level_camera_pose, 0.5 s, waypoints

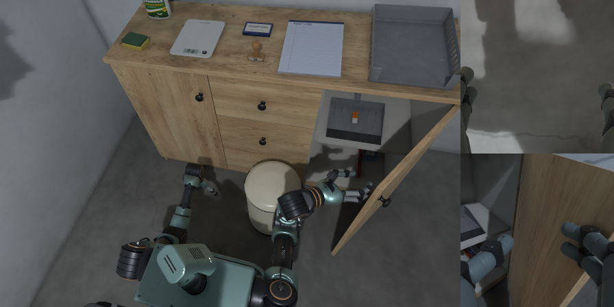R 306 849 423, 90 19 38, 42 -26 -87, 50, tips 0 -34 145, 12 33 147, -12 33 146. L -293 1434 690, 0 100 0, 96 0 -26, 126, tips 0 75 145, 12 -74 147, -12 -74 147. Camera 1568, -9 84 54, 99 10 0
R576712356590519538542474413050t500500500i500500500m500500500 L427858422500600500596500474126t500500500i500500500m500500500

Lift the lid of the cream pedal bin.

R571719365588523542547481414057t500496500i500504500m500503500
